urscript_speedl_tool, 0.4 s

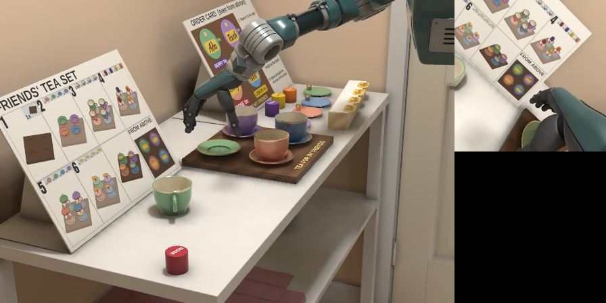R -40 548 1542, 0 100 0, -96 0 28, 94, tips 15 -8 124, 21 101 125, 4 101 125, -13 101 122, -28 101 104. Base. Camera 1433, -1 36 93, 100 2 0

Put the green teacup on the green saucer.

speedl(in_tool([0.241, 0.003, 0.006, 0.00, 0.00, 0.64]), a=5)
rq_move(4)
set_thumb([0.000, 0.000, 0.000])
set_index([0.000, 0.000, 0.000])
set_middle([0.000, 0.000, 0.000])
set_ring([0.000, 0.000, 0.000])
set_little([0.000, 0.000, 0.000])
set_base([0.000, 0.000, 0.000])
